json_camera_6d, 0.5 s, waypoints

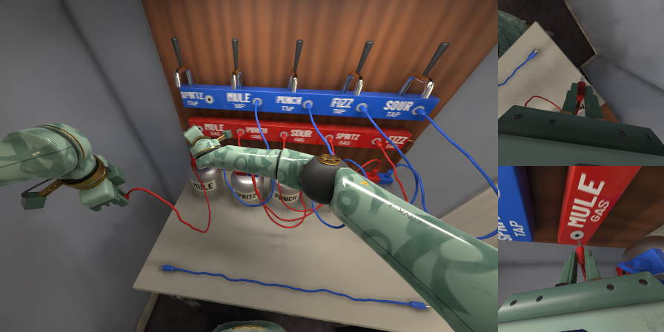R -195 -110 617, -42 -38 83, 50 66 56, 15. L -339 87 444, -9 54 83, -52 -74 42, 14. Base. Camera 615, 0 -72 -69
{"right": {"position": [-0.195, -0.110, 0.617], "rotation": [0.759, -0.645, 0.091, 0.498, 0.665, 0.557], "gripper": 0.015}, "left": {"position": [-0.339, 0.087, 0.444], "rotation": [-0.847, 0.399, -0.351, -0.524, -0.739, 0.424], "gripper": 0.014}, "base": [0.000, 0.000, 0.000]}

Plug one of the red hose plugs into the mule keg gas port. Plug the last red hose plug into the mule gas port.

{"right": {"position": [-0.197, -0.117, 0.621], "rotation": [0.758, -0.646, 0.092, 0.499, 0.664, 0.557], "gripper": 0.000}, "left": {"position": [-0.339, 0.087, 0.444], "rotation": [-0.847, 0.399, -0.351, -0.524, -0.739, 0.424], "gripper": 0.000}, "base": [0.000, 0.000, 0.000]}
